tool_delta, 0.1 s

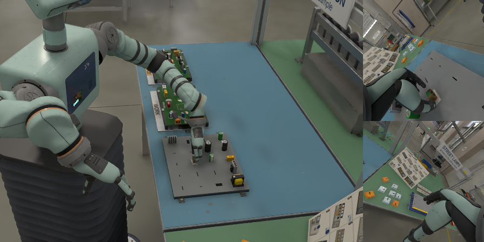R -123 618 561, 0 100 0, 96 0 -27, 81, tips 13 -10 103, 18 89 104, 3 90 105. L 92 1005 1127, 0 100 1, -20 -1 98, 22, tips 13 -16 104, 13 -63 105, 6 -37 63. Base. Camera 1040, 2 60 80, 100 -4 0

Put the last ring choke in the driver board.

R500500500 L500500510500500500499t500500500i500500500m500500500 B500500500
